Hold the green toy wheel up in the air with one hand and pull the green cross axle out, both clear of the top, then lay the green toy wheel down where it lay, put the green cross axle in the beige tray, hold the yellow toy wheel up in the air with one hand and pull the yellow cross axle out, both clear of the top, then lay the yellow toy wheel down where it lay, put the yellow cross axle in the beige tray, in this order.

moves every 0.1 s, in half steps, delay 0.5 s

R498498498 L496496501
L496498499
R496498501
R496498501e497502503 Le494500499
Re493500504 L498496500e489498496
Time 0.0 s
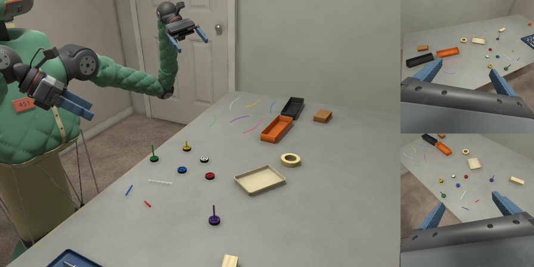C528 R424579442575564517535484408110e321622356 L487571571549549428414515452110e438649674

Le487500497
Re488498503 Le487500495
Re486496503 Le484500493
Re485494505 Le480498494
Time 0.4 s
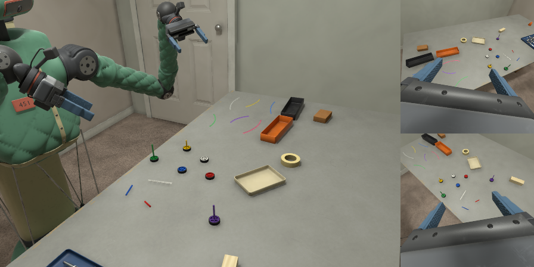C528 R424579442575565517535484408110e321622357 L487571571549549428414515452110e437650674

Re483494506 Le476498493
Re481492506 L496500501e474498492
Re479490507 Le474498492
Re479490507 Le471496490
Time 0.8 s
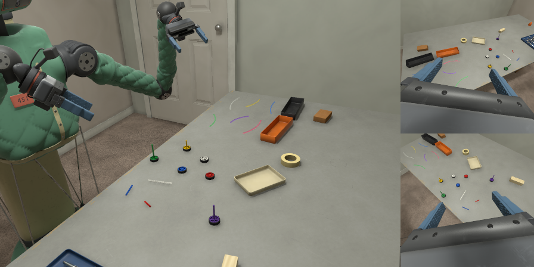C528 R424579441575564516535484408110e318620357 L487571571549549428414515452110e434650672

R498498498e477488507 Le469492490
Re475488510 Le467492491
Re477488509 Le467492489
Re477486509 Le467490489
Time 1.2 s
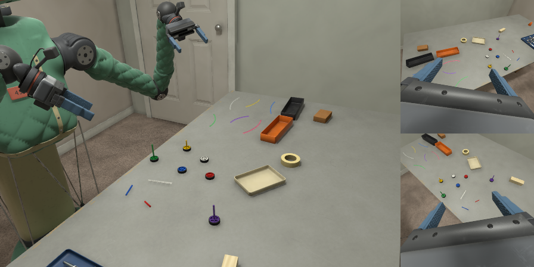C528 R424579442575565517535484408110e314618358 L487571571549549428414515452110e428650670

Re475484510 Le465488489
Re475484510 Le465488489
Re475484510 Le465486489
Re477484509 Le465486489
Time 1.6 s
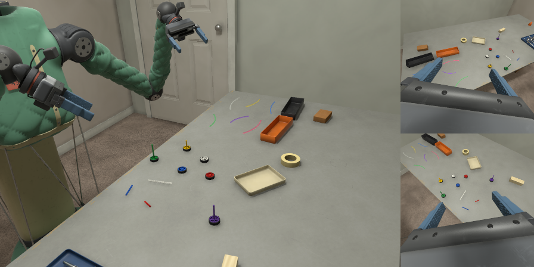C528 R424579441575564517535484408110e309614360 L487571571549549428414515452110e421648668

Re477482509 L498496498e467484489
Re477482509 Le465484489
Re478482511 Le465482489
Re478480511 Le463480490
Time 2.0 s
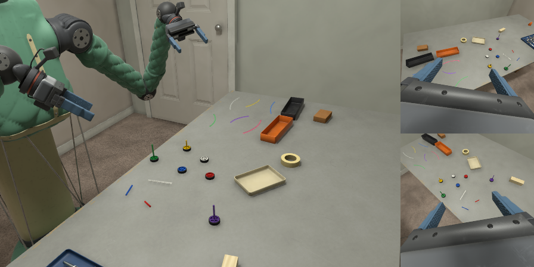C528 R424579441575565516535484408110e304610361 L487572571549549428414515452110e412646665

Re477478509 L496496501e463480490
R496498501e477478509 Le467480489
Re481482508 Le473482490
R498496500e487486507 Le480484494
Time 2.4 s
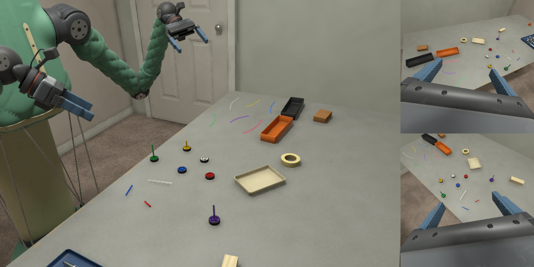C528 R424579441575564517535484408110e299606363 L487571571549549428414515452110e404643663

Re491490506 Le487486495
Re493492506 L498494500e491488496
Le495490497
hold
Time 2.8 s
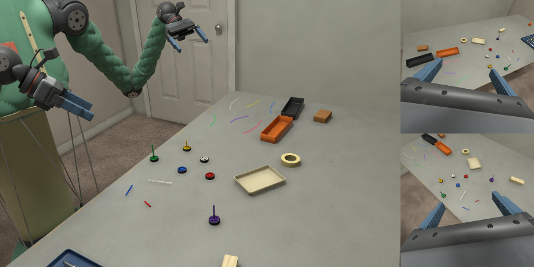C528 R424579442575565517535484408110e294601365 L487571571549549428414515452110e396639661

hold
hold
hold
R498498502500498500460 L496502493502502500460
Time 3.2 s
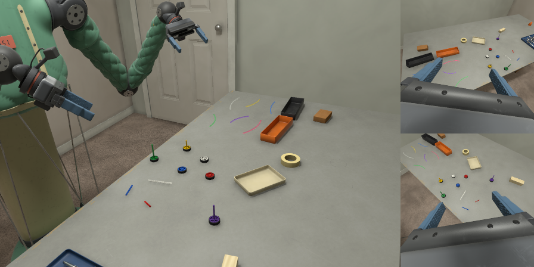C528 R424579442575565517535484408110e292599366 L487571571549549428414515452110e392637660

R499500506500496500460 L492510483502506500460
R505504511502492500460 L486522466504514501460
R508508517502490498460 L478534449505520503460
R511512522502486498460 L471544433507524505470
R514516526502480500460 L462552422509528504500
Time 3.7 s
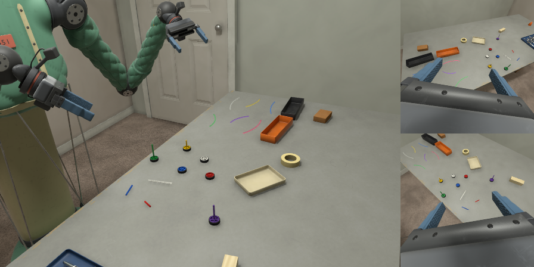C528 R424579442575565517535484408110e292599366 L487571571549550428414515452110e392637660

R517520531502476500500 L459556417511532504500
R518522537503476497500 L461558417511534504500
R519522539503474497500 L463558416509532504500e541492491
R519524539504472499500 L461558417509532504500e547494483
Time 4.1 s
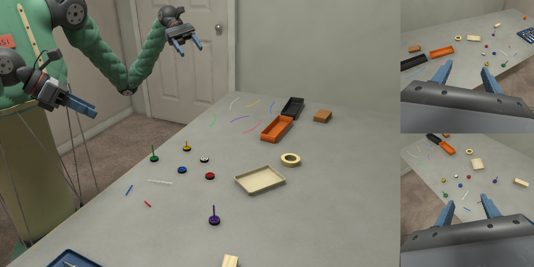C528 R426581445574564522540484410043e293601367 L484578562539553425408515463050e393637660

R518524537504474499500 L461558418509532504500e552494478
R519524539504474499500 L461560417511534504500e562494474
R519522539503474497500 L463558418511534504500e567496469
R518524537502474498500 L462558420509534504500e565502459
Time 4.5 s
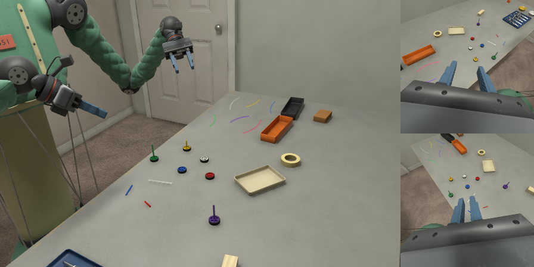C528 R430586452569563536556485418013e298604369 L477591544519560422402514486048e399635660

R518524537502474500500 L462560422509532504500e561506452
R517522537504474499500 L462562422511532504500e557510442
R516520535504476499500 L463564426511532504500e553512435
R512518528502478500500 L462564431509532504500e547514434
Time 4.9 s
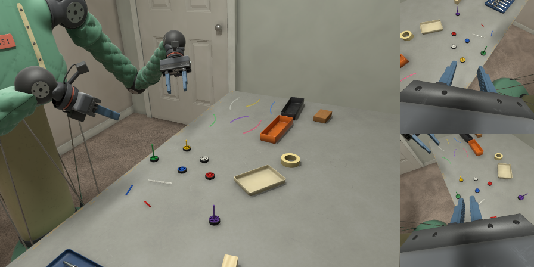C528 R435592460561561550571487430013e304606371 L469605526499566425401511511048e410634655

R509512523502482498500 L467556444509528504500e536514441
R506508519502488498500 L472546457507522503500
R503506514502492500500 L479532472504516501500
R502502508500494500500 L486520485502510502500
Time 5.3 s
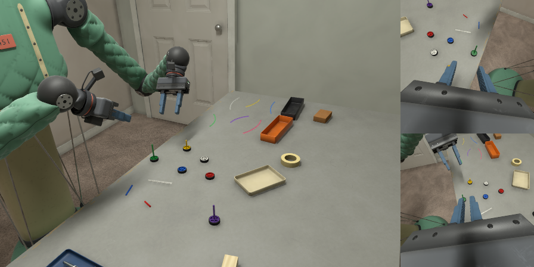C528 R440598468550560562583487445013e312609374 L461619509479571433407506536048e422636644

L494506493
R498498500
L498498500
hold
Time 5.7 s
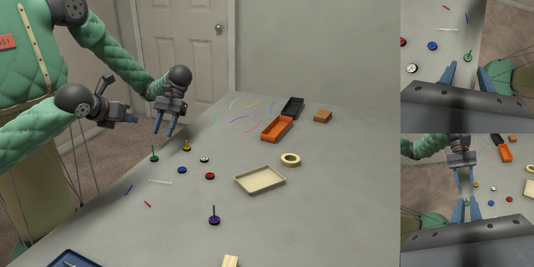C528 R442601473543559569589487455013e316610376 L455632498465574443415501553048e427638635

hold
L498496500
R496496499 L498494500
R494494499 L496492501
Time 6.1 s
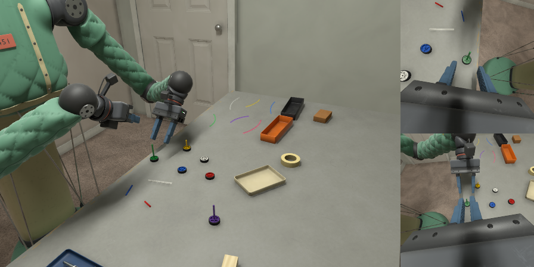C528 R443602474542559569589487457013e317610377 L454634496463574444417500555048e427638635

hold
hold
hold
L495502495
L492510492
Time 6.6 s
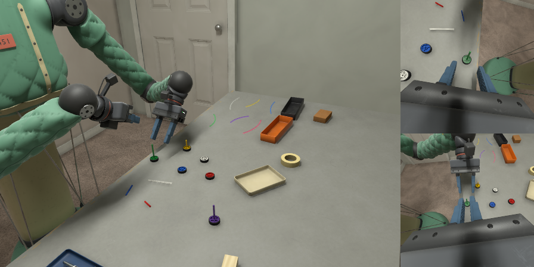C528 R442602474542559569589487457013e316610376 L454633496463574444417500555048e427638635

L488520484502500500500
L483530477
L482536473e488520472
L479538472e483522471
L483528479e489516478
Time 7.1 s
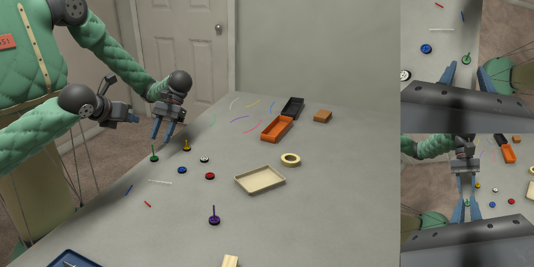C528 R442601474542559569589487457013e316610376 L454634496463574444417500555048e427638634

L486518485
L492512490
L494506493
R498498500 L495502497
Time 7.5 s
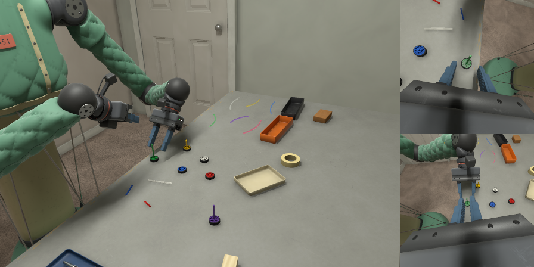C528 R442601474542559569589487457013e316610376 L451641491463575445417500555048e424642630

hold
hold
L500498500500502500460
L500498500500502500460
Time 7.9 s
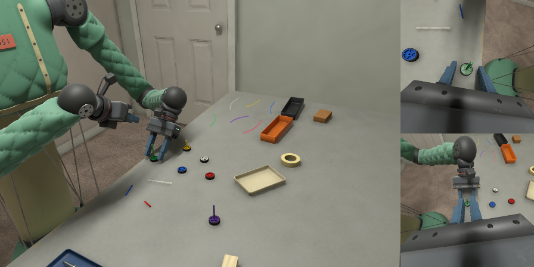C528 R442601474542559569589487457013e316610376 L449645488463575445417500555048e422643629

L498496500500500500460
L496496501500500500471
L498496500
R498500502 L498490500
